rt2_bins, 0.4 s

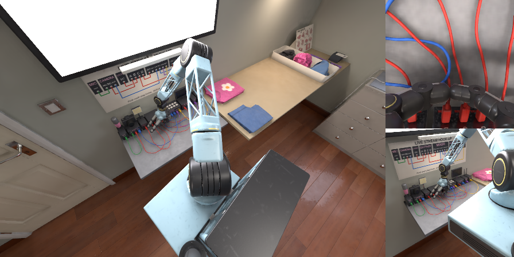R 695 -213 29, 5 10 -99, 12 99 11, 0, tips 0 -11 159, 30 128 154, 0 8 161, -30 126 156. Base. Camera -10 152 994, 41 -42 -81, -72 -69 0

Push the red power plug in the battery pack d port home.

0 133 127 130 124 128 126 255 128 128 128 128 127 128 128 128 128 128 128 128 128 128 128
